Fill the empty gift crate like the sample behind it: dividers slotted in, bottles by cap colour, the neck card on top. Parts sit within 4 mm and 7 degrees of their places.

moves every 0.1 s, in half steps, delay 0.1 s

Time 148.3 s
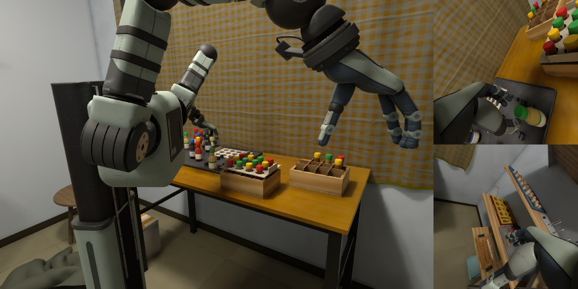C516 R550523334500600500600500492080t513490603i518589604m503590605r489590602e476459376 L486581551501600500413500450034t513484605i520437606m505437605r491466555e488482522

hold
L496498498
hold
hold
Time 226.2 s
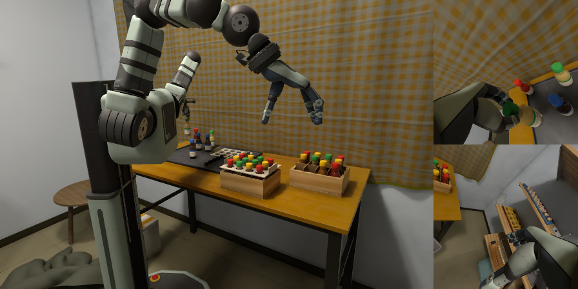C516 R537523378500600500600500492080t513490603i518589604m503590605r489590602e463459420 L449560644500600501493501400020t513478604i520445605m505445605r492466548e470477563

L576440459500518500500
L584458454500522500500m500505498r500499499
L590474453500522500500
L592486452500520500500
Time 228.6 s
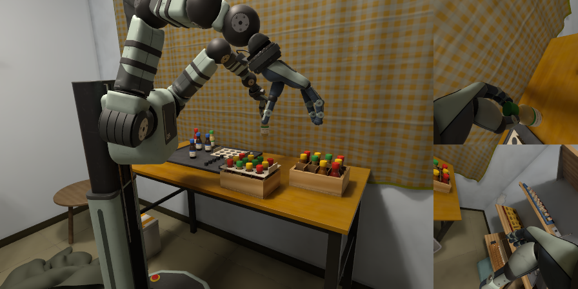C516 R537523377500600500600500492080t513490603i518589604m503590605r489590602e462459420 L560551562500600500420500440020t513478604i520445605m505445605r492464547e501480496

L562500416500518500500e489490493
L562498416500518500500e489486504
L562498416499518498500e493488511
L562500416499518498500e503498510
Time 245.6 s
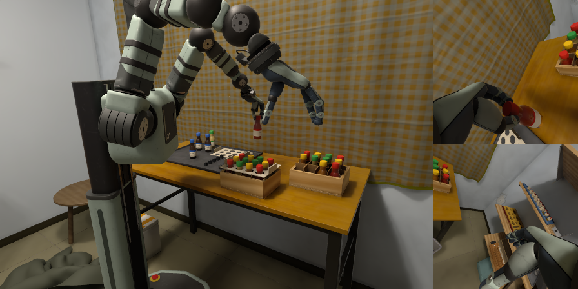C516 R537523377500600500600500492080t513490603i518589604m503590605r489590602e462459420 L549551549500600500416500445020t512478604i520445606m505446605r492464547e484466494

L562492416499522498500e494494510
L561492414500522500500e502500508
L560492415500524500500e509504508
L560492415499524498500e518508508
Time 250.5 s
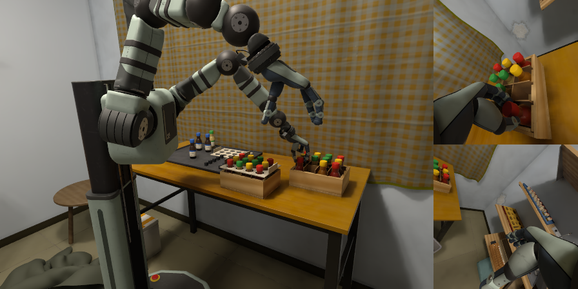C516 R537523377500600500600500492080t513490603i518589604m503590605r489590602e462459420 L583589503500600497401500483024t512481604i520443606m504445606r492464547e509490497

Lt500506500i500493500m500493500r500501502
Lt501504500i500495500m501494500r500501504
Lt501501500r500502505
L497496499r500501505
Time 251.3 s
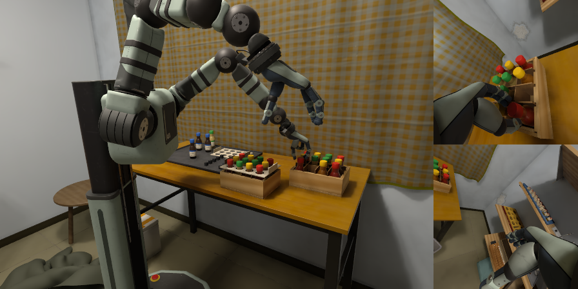C516 R537523377500600501600500492080t513490603i518589604m503590605r489590602e462459420 L582584504501600497402500482034t513484604i520437606m505438606r492466555e506486497

L461474557500488500500
L446490579500484500500
L440496588501484502500
L439496590501482502500
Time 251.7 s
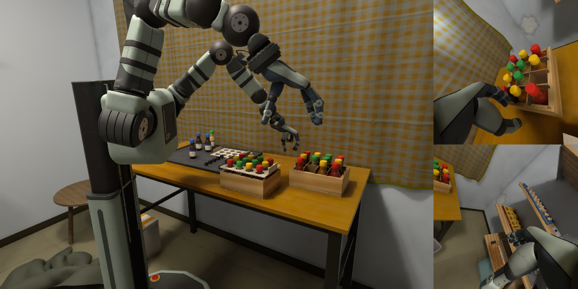C516 R537523377500600501600500492080t513490603i518589604m503590605r489590602e462459420 L572580520501600497404500472034t513484604i520437606m505438606r492466555e502479503

L439496590500482500500
L438496589502482499500
L438498589503482501500
L441498589501482502500
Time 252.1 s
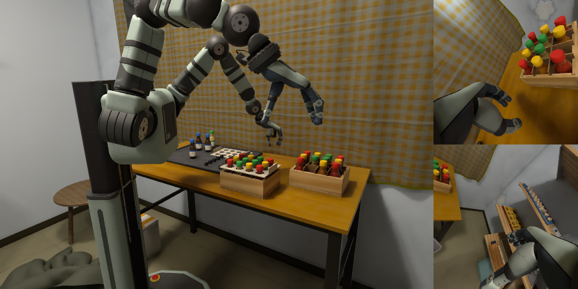C516 R537523377500600501600500492080t513490603i518589604m503590605r489590602e462459420 L558580540501600498409500459034t513484604i520437606m505438606r492466555e499474513

L441496589500482500500e488490544
L440496588500482500500
L440496588501482502500
L438498589501482502500
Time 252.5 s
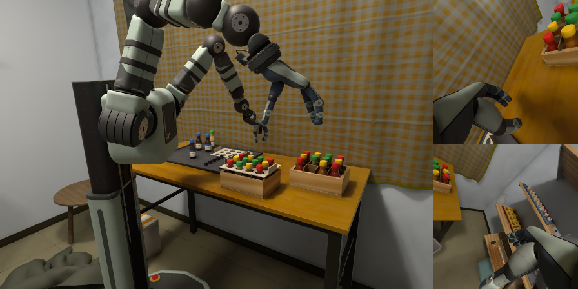C516 R537523377500600501600500492080t513490603i518589604m503590605r489590602e462459420 L545579560501600498416500446034t513484604i520437606m505438606r492466555e495472524

L438496589500482500500
L440496588500482500500
L440496588503482501500
L440496588503482501500
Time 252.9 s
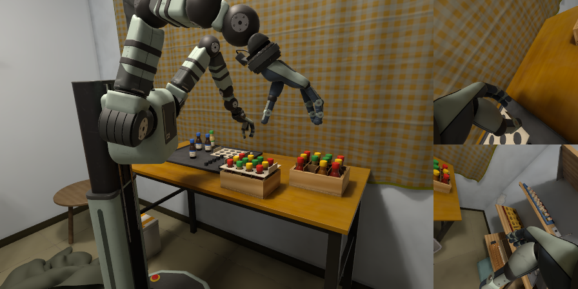C516 R537523378500600500600500492080t513490603i518589604m503590605r489590602e462459420 L532579580501600499424500435034t513484604i520437606m505438606r492466555e489471536

L440496588500482500500
L440496588500482500500
L440496588501482502500
L440496588501482502500e490516535
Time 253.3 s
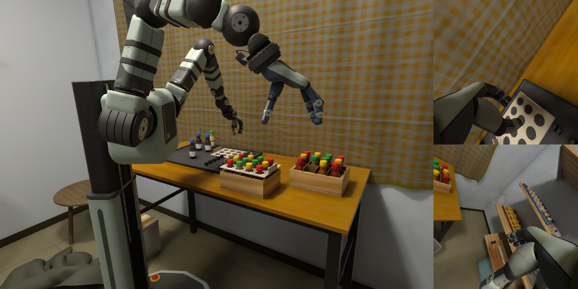C516 R537523378500600500600500492080t513490603i518589604m503590605r489590602e463459420 L519579600500600499434499425034t513484604i520437606m505438606r492466555e483472548

L440496588502482499500e500522532
L440496588502482499500
L440496588500482500500
L440496588500482500500e491526540
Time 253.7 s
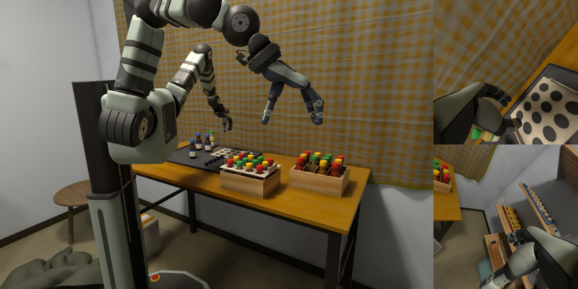C516 R537523378500600500600500492080t513490603i518589604m503590605r489590602e463459420 L506578620500600499444499417034t513484604i520437606m505438606r492466555e480477556

L439496586503482501500e500532537
L439496586503482501500e489532541
L440496588502482499500
L441496587502482499500
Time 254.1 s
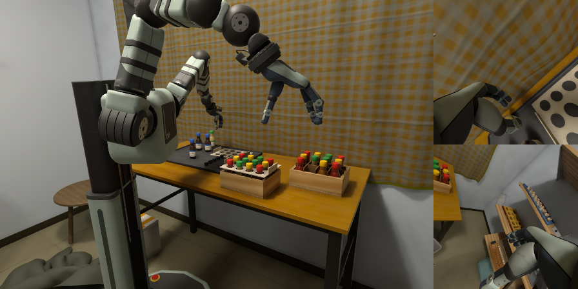C516 R537523378500600500600500492080t513490603i518589604m503590605r489590602e463459420 L492578640500600500456500410034t513484605i520437606m505438606r492466555e477484566

L445502580500482500500
L451510567500484500500e487548537
L470522540e501542525
L489526513
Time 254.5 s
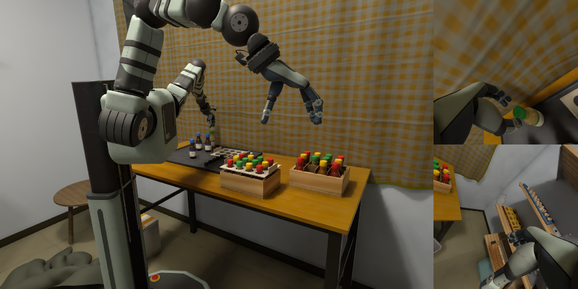C516 R537522378500600500600500492080t513490603i518589604m503590605r489590602e463459420 L483581654500600499466499406034t513484605i520437606m505438606r492466555e474493574

L497516499
hold
hold
hold
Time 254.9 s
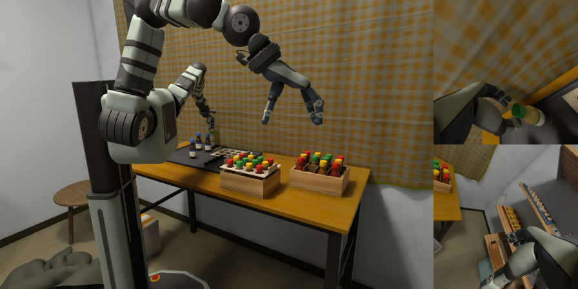C516 R537523378500600500600500492080t513490603i518589604m503590605r489590602e463459420 L482583654500600500466500406034t513484605i520437606m505438606r492466555e474494575

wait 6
L498498497
hold
hold
hold
L498510501502498499500
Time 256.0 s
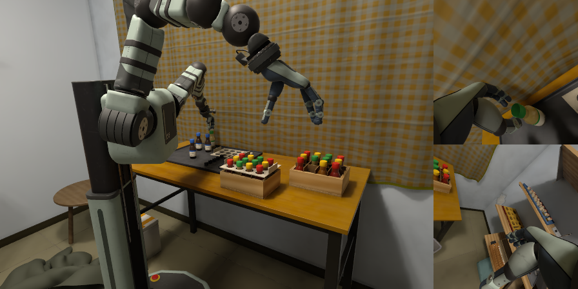C516 R537523378500600500600500492080t513490603i518589604m503590605r489590602e463459420 L482583654500600500466500406034t513484604i520437606m505438606r492466555e474494575

L500520504
L499524503
L498522501t500498500i500503500m500503500
L497518499t500495500i500506500m500506500
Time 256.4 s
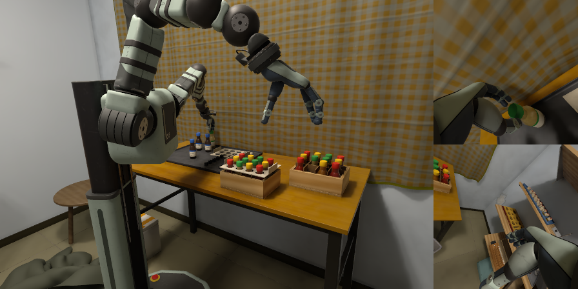C516 R537523378500600500600500492080t513490603i518589604m503590605r489590602e463459420 L483587655500600500467500406034t513484605i520438606m505438606r492466555e473498577

L498514497t500495500i500506500
Lt500495500i500506500m500506500
Lt500496500i500506500m500506500
Lt500501500i500501500m500504500
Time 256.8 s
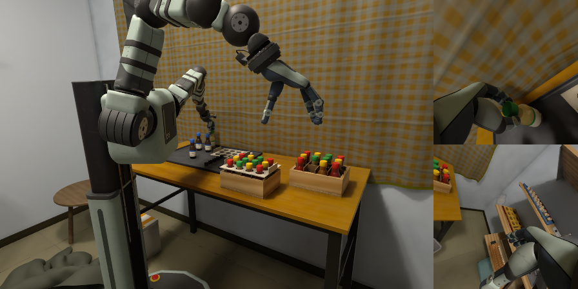C516 R537523378500600500600500492080t513490603i518589604m503590605r489590602e463459420 L483590655500600501467501406023t513480605i520444606m505444606r492466555e473499577

Lt500495499i500503499m500502499
Lt501489497i499505498m500503497r500500498
Lt501485496i499506498m500505497
Li499506498r500500497
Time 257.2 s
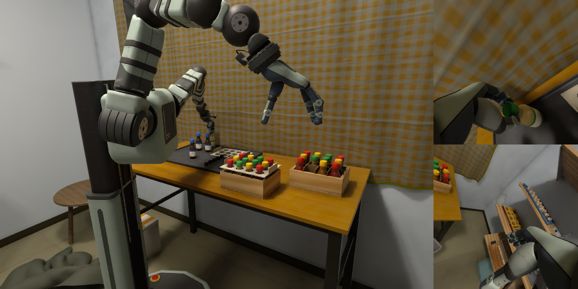C516 R537523378500600500600500492080t513490603i518589604m503590605r489590602e463459420 L483590655500600500467501406021t513479604i520445606m505446605r492466554e473499577

Li499508498m500506498
Lr500500498
L499490498r500500498
L499476498
L501460495r500500498
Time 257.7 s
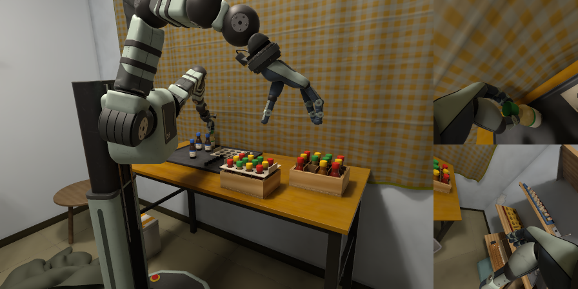C516 R537523378500600500600500492080t513490603i518589604m503590605r489590602e463459420 L483589655500600501467501406020t513478604i520445606m506446605r492466551e474498577

L515444473500504500500
L530438453500510500500r500500498
L543454431500514500500
L552474417500516500500
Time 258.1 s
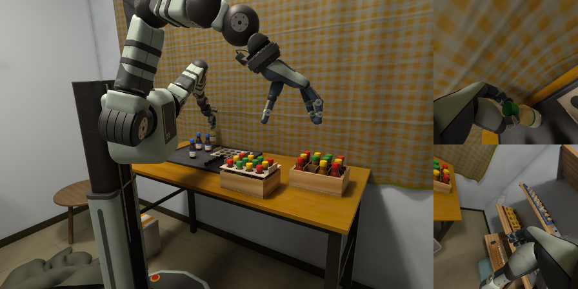C516 R537523378500600500600500492080t513490603i518589604m503590605r489590602e463459420 L488578648500600501462501408020t513478604i520445606m506446605r492466549e478487568

L557484414500516500500r500499499
L559484413498516501500
L556484413498516501500
L556484413500516500500
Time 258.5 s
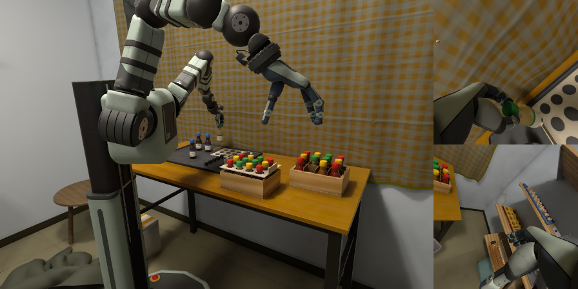C516 R537523378500600500600500492080t513490603i518589604m503590605r489590602e463459420 L501575629500600500451500413020t513478604i520445606m506446605r492465548e486479555

L556482413500516500500r499499499
L558482412500518500500
L559484413499518498500
L557484414497516499500
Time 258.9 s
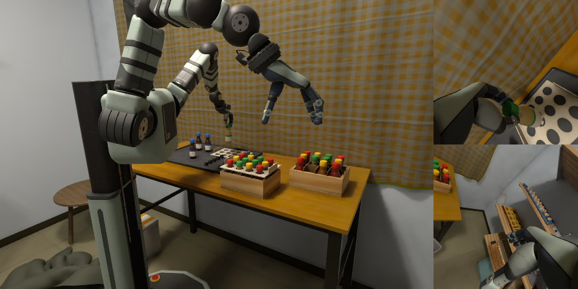C516 R537523378500600500600500492080t513490603i518589604m503590605r489590602e463459420 L514572610500600501440501420020t513478604i520445606m506446605r491464547e490474541

L555482415500516500500
L556482413500516500500
L556482413500516500500
L557484414500516500500
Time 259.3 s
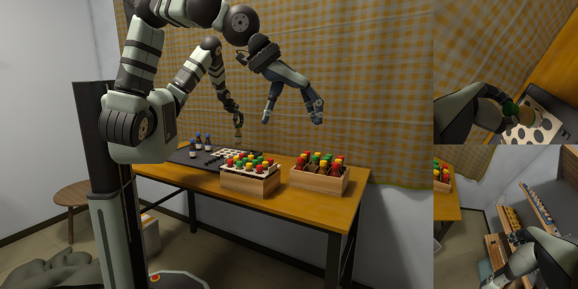C516 R537523378500600500600500492080t513490603i518589604m503590605r489590602e462459420 L527568591500600500431500428020t513478604i520445606m506446605r491464547e493471526

L557484414500516500500
L557484414499518498500
L557482414497518499500
L557482414498516501500e503508434
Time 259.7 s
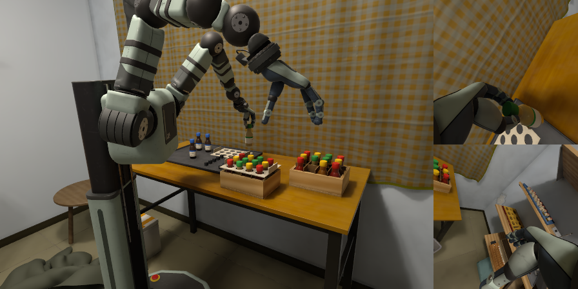C516 R537523378500600500600500492080t513490603i518589604m503590605r489590602e462459420 L540566572500600500422500438020t513478604i520445606m506446605r491464547e494470511

L557482414500516500500
L557484414499516498500
L558484416499516498500e494502462
L555484415500516500500e488492484
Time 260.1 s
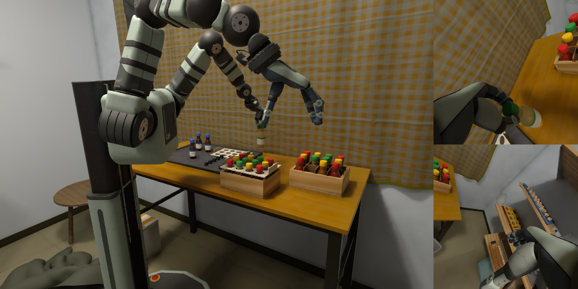C516 R537523377500600500600500492080t513490603i518589604m503590605r489590602e462459420 L554562552500600500415500448020t513478604i520445606m506446605r491464547e493472499

L557484414500516500500t502487497m499506498r500499500e486490496
L558482416499516498500e494496501
L558482416499518498500e501504495
L557484414500518500500e508506498
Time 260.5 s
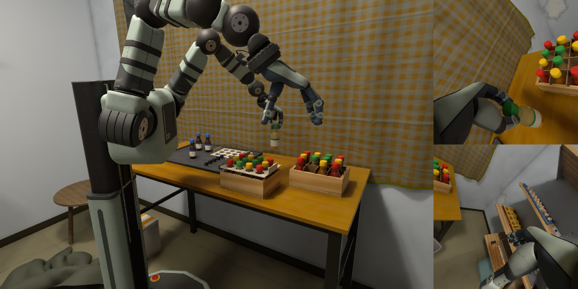C516 R537523377500600500600500492080t513490603i518589604m503590605r489590602e462459420 L567559533500600499409500459020t513478604i520445606m505446605r491464547e491470498

L557484414500516500500e513512495
L558482416499516498500e519518489
L557484414499516498500e523520496
L555486415500516500500e526524497
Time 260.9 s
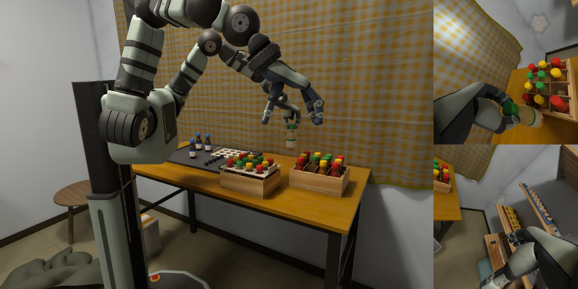C516 R537523377500600500600500492080t513490603i518589604m503590605r489590602e462459420 L580556514500600499404500471020t513478604i520445606m505446605r491463547e495473497

L552488422500516500500e529530490
L548494431499514498500e530534488
L530510455499508498500e526530492
L512522481
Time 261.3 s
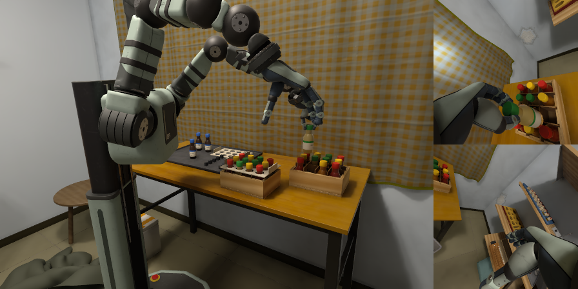C516 R537523377500600501600500492080t513490603i518589604m503590605r489590602e462459420 L592555497500600499402500482020t513478604i520445606m505446605r491463547e500480494

L501516497
hold
hold
hold
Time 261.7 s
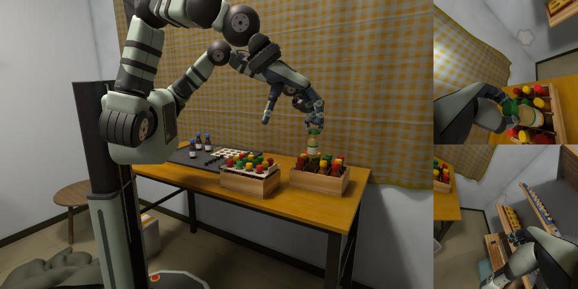C516 R537523377500600500600500492080t513490603i518589604m503590605r489590602e462459420 L593558496500600499402500482020t513478604i520445606m505446605r491463547e501481494

hold
hold
hold
hold
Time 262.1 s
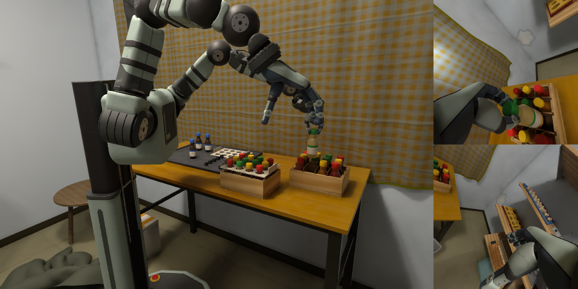C516 R537523377500600501600500492080t513490603i518589604m503590605r489590602e462459420 L593558496500600499402500482020t513478604i520445606m505446605r491463547e501481494

hold
hold
L498498504t500487496
hold
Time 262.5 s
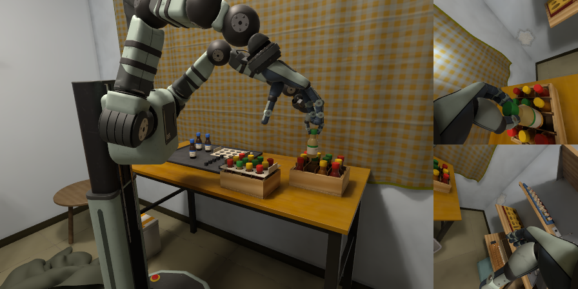C516 R537523377500600501600500492080t513490603i518589604m503590605r489590602e462459420 L593558496500600499402500482020t513478604i520445606m505446605r491463547e501481494

hold
hold
L496516500500502500500
L497534502498504501500
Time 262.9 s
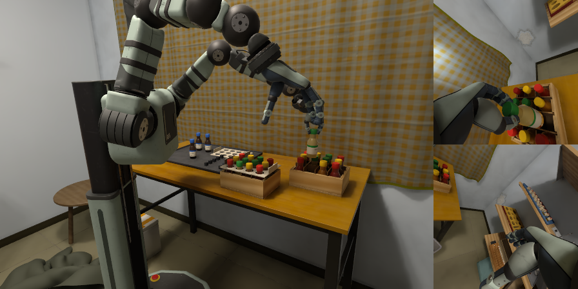C516 R537523377500600501600500492080t513490603i518589604m503590605r489590602e462459420 L593558497500600499402500482020t513478604i520445606m505446605r491463547e501481494

L497542502
L497542502
L497540499499500498500
L497534499
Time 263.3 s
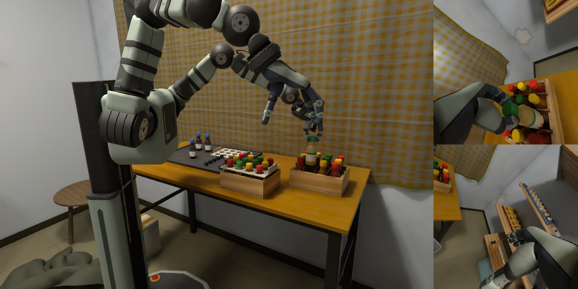C516 R537523377500600500600500492080t513490603i518589604m503590605r489590602e462459420 L592568497499600498401499484020t513478604i520445606m505446605r491463547e505485494

L498530501
L497526502
L498514501
hold
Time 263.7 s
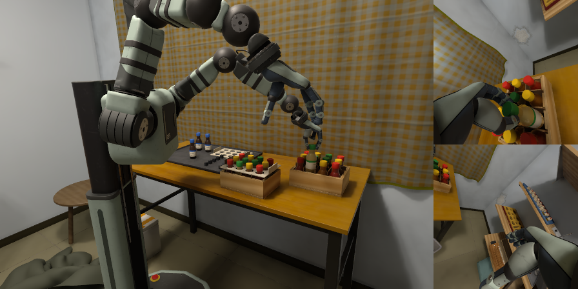C516 R537523377500600501600500492080t513490603i518589604m503590605r489590602e462459420 L592575497500600498401500484020t512478604i520445606m505446605r491463547e507488494

hold
hold
hold
hold
L498516501
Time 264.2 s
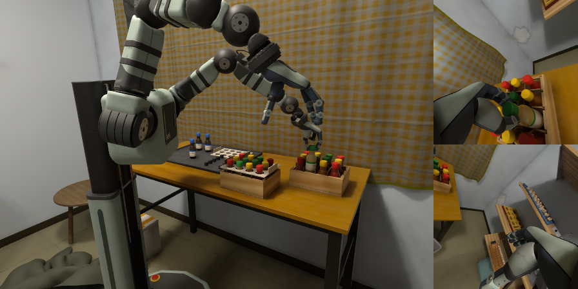C516 R537523377500600501600500492080t513490603i518589604m503590605r489590602e462459420 L592575497500600498401500484020t512478604i520445606m505446605r491463547e507488494

L497536499
L497550499
L497550499
L498540501
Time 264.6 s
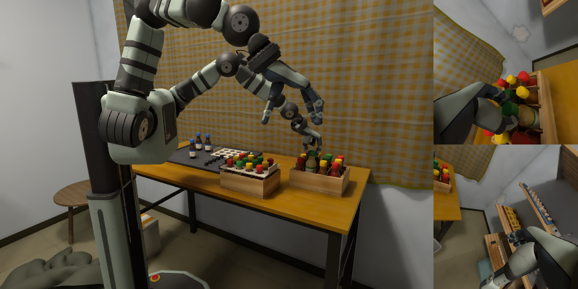C516 R537523377500600501600500492080t513490603i518589604m503590605r489590602e462459420 L592584497500600498401499484020t512478604i520445606m505446605r491463547e510494494

L498528501t501490498i499506498m500504499
L497514502t500497500i500502500m500501500
L496504500t500501500i500499500m500499500
hold
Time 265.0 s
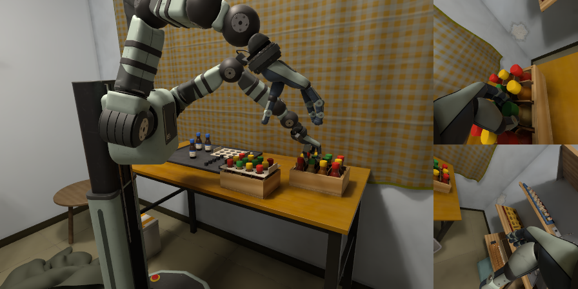C516 R537523377500600501600500492080t513490603i518589604m503590605r489590602e462459420 L592589497500600498401500484022t512480604i520445606m505446606r491463547e511496494

L498500501i500499500m500499500
Lt500501500i500499500m500499500
Lt500503500i500497500m500497500
Lt500506500i500493500m500493500r500501502
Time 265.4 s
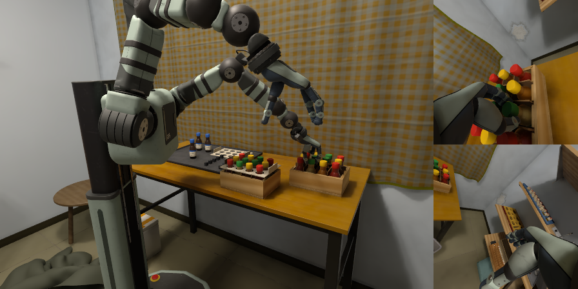C516 R537523377500600501600500492080t513490603i518589604m503590605r489590602e462459420 L592590497500600498401500484026t512481604i520443606m505443606r491463547e512496494

Lr501502505
Lt500502500i500497500r501502505
L497496499t500499500r500501505
L498482501r500501504
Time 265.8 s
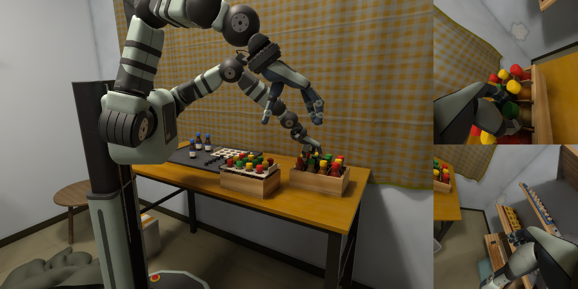C516 R537523377500600501600500492080t513490603i518589604m503590605r489590602e462459420 L592589497500600498401500484035t512485604i520437606m505437606r492466552e512496494

L497466502
L494452506r500500502
L491448512500498500500t500498500i500504499m500503499
L485458522502488499500t500495500i500507499m500506499
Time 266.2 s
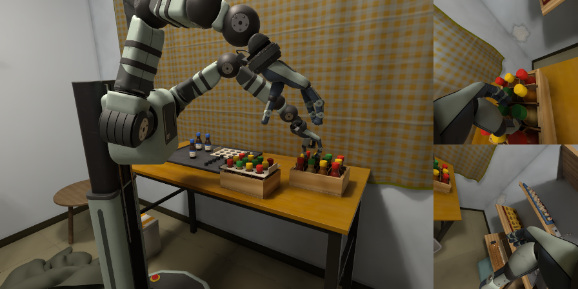C516 R537523377500600501600500492080t513490603i518589604m503590605r489590602e462459420 L592580498500600498401500483033t512484604i520438606m505438606r492466555e508490495

L478476531504476500500t500492500i500506500e489478504
L472492539504468500500t500496500i500504500m500505500
L468502548504464500500t500496500i500504500m500504500
L465508552506464499500t500496500i500504500m500504500
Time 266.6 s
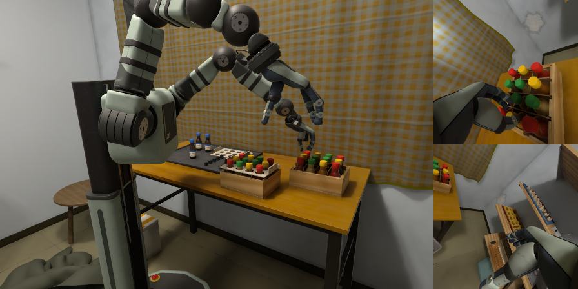C516 R537523377500600501600500492080t513490603i518589604m503590605r489590602e462459420 L586578506501600501408501461020t513478604i520445605m505445605r492466555e505486494

L465508552506464499500e502500508
L465510552506464499500t500498500i500501500m500501500e505502513
L465510555504464500500t501494498i499503499m500503499r500500499
L465510555504464500500t500501500i500501500m500499500r500501500
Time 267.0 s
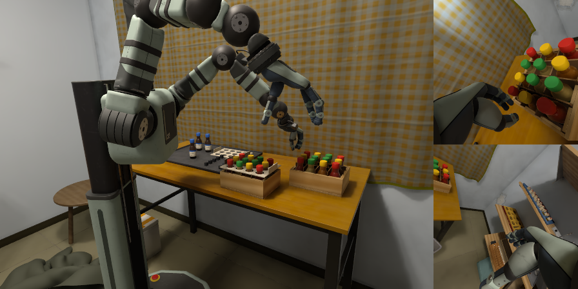C516 R537523377500600501600500492080t513490603i518589604m503590605r489590602e462459420 L579580518500600505422504437013t513474604i520448605m505447605r492466555e505485496

L466510554507464500500t500497499i500502499m500501499r500500499
L465510552507464500500t500493498i500503499m500503499r500500498
L465510552506464499500t501489497i499505499m500505499
L466510554506464499500i499504499m500504499r500500498
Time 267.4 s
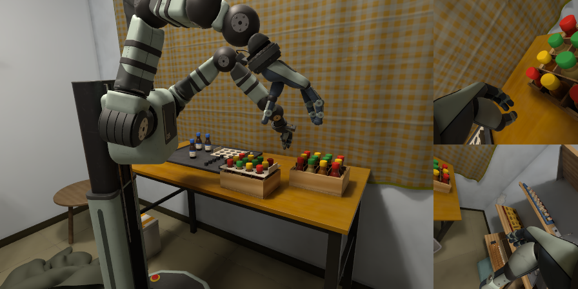C516 R537523377500600501600500492080t513490603i518589604m503590605r489590602e462459420 L572582530499599510442507419003t513467602i519452604m505450604r492466553e507487496

L466510554506464499500t499507502i500496501m500497501r500500502
L466508554506464499500
L465508552504462500500
L465510552504464500500
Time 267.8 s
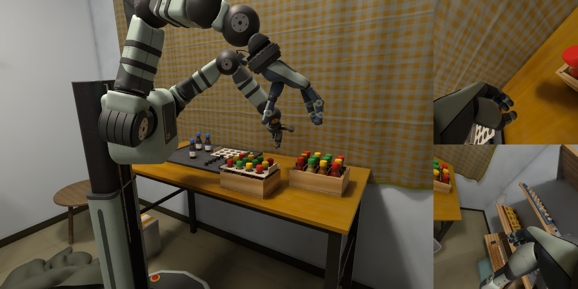C516 R537523377500600501600500492080t513490603i518589604m503590605r489590602e462459420 L565584541496599513464511407010t513472604i519449605m505448604r492466555e509489498

L466510554506464499500
L465510555506464499500
L465508552506464499500
L465510552504464500500e516526516
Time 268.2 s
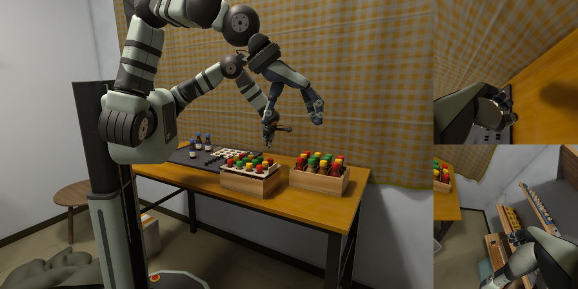C516 R537523377500600501600500492080t513490603i518589604m503590605r489590602e462459420 L557587554493598516495516401013t512474604i519448605m505448605r492466555e513494503

L465510552504464500500e516528516
L466510554506464499500
L466510554506464499500
L466508554504464500500
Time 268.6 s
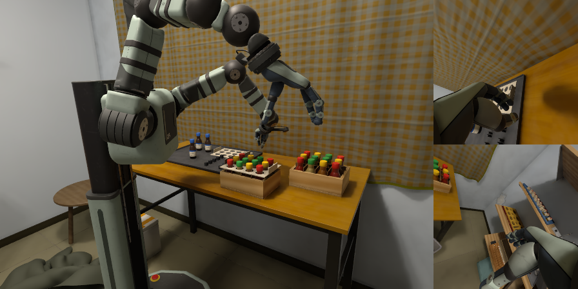C516 R537523377500600501600500492080t513490603i518589604m503590605r489590602e462459420 L551589565489598518519519404013t512474604i519448605m505448605r492466555e515498507

L465508552504464500500
L465510552506464499500
L466510554506464499500
L466510554506464499500
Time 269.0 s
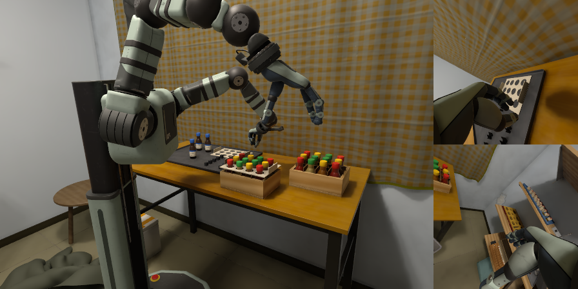C516 R537523377500600500600500492080t513490603i518589604m503590605r489590602e462459420 L542592578484597518548523416013t512474604i519448605m505448605r492466555e519506517

L465510552506464499500
L465510552506464499500
L465510552504464500500
L468514548504466500500
